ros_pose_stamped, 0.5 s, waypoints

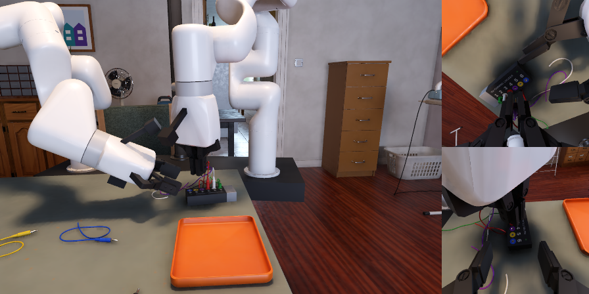R 462 119 857, -28 84 -46, 96 25 -13, 66. L 445 178 888, -5 1 -100, -40 -92 1, 6. Camera 1050 296 1074, -97 -11 -24, -11 99 -1
right_pose: {position: {x: 0.4622, y: 0.1194, z: 0.8572}, orientation: {x: -0.548, y: -0.656, z: -0.271, w: 0.442}}
right_gripper: {position: 0.0661}
left_pose: {position: {x: 0.4452, y: 0.1781, z: 0.8881}, orientation: {x: -0.978, y: 0.205, z: 0.028, w: 0.001}}
left_gripper: {position: 0.0060}

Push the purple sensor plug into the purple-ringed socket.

right_pose: {position: {x: 0.4657, y: 0.1238, z: 0.8492}, orientation: {x: -0.497, y: -0.681, z: -0.315, w: 0.436}}
left_pose: {position: {x: 0.4451, y: 0.1789, z: 0.8882}, orientation: {x: -0.978, y: 0.205, z: 0.028, w: 0.000}}
left_gripper: {position: 0.0002}
